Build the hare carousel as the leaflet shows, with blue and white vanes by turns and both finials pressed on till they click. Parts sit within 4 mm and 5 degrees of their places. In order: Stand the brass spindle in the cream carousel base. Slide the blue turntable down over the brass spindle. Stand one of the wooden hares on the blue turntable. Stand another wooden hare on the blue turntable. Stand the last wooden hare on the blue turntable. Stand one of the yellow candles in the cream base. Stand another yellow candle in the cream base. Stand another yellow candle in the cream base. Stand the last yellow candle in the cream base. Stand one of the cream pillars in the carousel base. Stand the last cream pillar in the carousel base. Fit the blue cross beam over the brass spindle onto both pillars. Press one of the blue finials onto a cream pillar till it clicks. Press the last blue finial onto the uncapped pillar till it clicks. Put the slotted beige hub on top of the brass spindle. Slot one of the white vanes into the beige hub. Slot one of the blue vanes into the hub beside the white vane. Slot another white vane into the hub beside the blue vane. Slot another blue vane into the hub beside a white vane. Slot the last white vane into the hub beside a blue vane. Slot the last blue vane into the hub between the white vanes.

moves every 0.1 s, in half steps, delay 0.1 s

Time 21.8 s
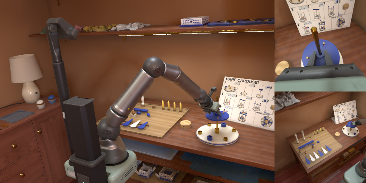C518 R602667610554571545564500423025e512569543

R500566500
R500560500
R499550499
R499536499
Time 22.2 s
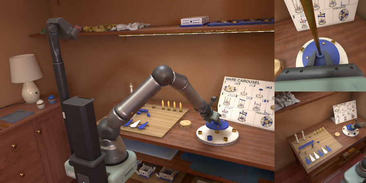C518 R602680610554571545564500423025e520578538

R500524500
R500514500
R500506500
hold
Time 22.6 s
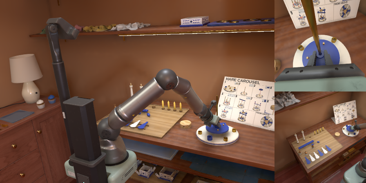C518 R602683609555570545564500423025e522580537

hold
hold
R500504500500500500515
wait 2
R499500501
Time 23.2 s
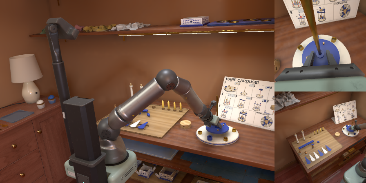C518 R602684609555570545564500423040e522581537

R496496499
R490488493
R480476487
R467462480
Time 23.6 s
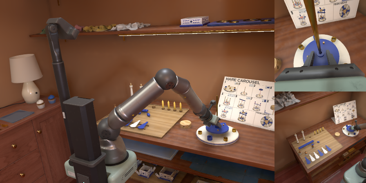C518 R600681608555570545564500423040e520578535

R453462489500494500508
R442476512500488500500
R430490536497482500500
R415498555497478500500
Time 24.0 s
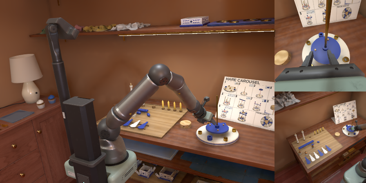C518 R587675610551571549570500428048e513571532

R409502565497474500500
R410504567499474501500e497496509
R409502565499474501500e498498511
R409504565497474500500e496496521
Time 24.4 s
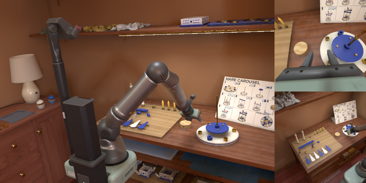C518 R567676624541572557582499443048e512570535

R407504567497472500500
R409504565499472501500
R407502564499474501500
R407502564497474500500
